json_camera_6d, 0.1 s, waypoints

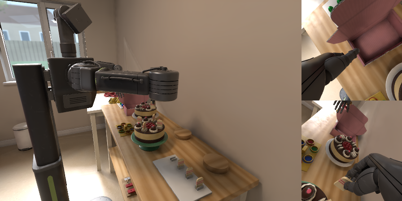R 15 9 892, 1 96 27, -5 -27 96, 1, tips 13 32 105, 20 45 106, 6 46 105, -8 35 49, -18 35 44. L -228 -64 1244, 36 85 -40, 34 -51 -79, 11, tips 58 -74 73, 25 -94 100, 5 -101 106, -16 -95 100, -35 -81 87. Base. Camera 486, 0 -96 -27
{"right": {"position": [0.015, 0.009, 0.892], "rotation": [-0.999, 0.020, -0.045, -0.049, -0.267, 0.962], "gripper": 0.001, "thumb": [0.013, 0.032, 0.105], "index": [0.020, 0.045, 0.106], "middle": [0.006, 0.046, 0.105], "ring": [-0.008, 0.035, 0.049], "little": [-0.018, 0.035, 0.044]}, "left": {"position": [-0.228, -0.064, 1.244], "rotation": [0.869, -0.147, 0.473, 0.342, -0.514, -0.787], "gripper": 0.011, "thumb": [0.058, -0.074, 0.073], "index": [0.025, -0.094, 0.100], "middle": [0.005, -0.101, 0.106], "ring": [-0.016, -0.095, 0.100], "little": [-0.035, -0.081, 0.087]}, "base": [0.000, 0.000, 0.000]}

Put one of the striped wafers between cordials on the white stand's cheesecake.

{"right": {"position": [-0.022, -0.010, 0.978], "rotation": [-0.996, -0.011, 0.091, 0.091, -0.273, 0.958], "gripper": 0.000, "thumb": [0.014, 0.042, 0.102], "index": [0.019, 0.040, 0.104], "middle": [0.005, 0.042, 0.103], "ring": [-0.008, 0.035, 0.049], "little": [-0.018, 0.034, 0.045]}, "left": {"position": [-0.228, -0.064, 1.244], "rotation": [0.874, -0.139, 0.466, 0.338, -0.514, -0.789], "gripper": 0.011, "thumb": [0.058, -0.074, 0.073], "index": [0.024, -0.094, 0.100], "middle": [0.005, -0.100, 0.106], "ring": [-0.016, -0.094, 0.101], "little": [-0.035, -0.081, 0.087]}, "base": [0.000, 0.000, 0.000]}
